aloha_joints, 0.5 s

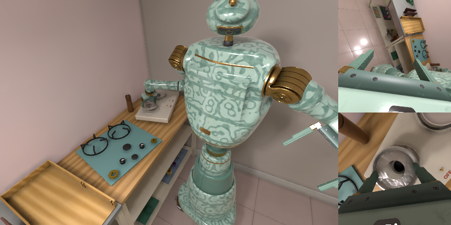R joints -38 8 61 111 52 -98 -95, 7 -614 111, -8 -34 -94, -97 24 -1, 96. L joints -32 50 75 139 -103 110 -23, 260 369 463, 53 -52 -67, -31 -85 41, 110. Torso joints 446. Base. Camera 686 335 842, -56 -59 -58, -70 71 -6
[-0.561, 0.879, 1.307, 2.428, -1.805, 1.924, -0.398, 1.00, -0.656, 0.145, 1.070, 1.929, 0.909, -1.707, -1.664, 0.87, 0.446, 0.000, 0.000, 0.000]

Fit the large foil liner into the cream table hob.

[-0.561, 0.879, 1.307, 2.428, -1.805, 1.924, -0.398, 1.00, -0.679, 0.140, 1.083, 1.880, 0.904, -1.637, -1.710, 0.88, 0.446, 0.000, 0.000, 0.000]
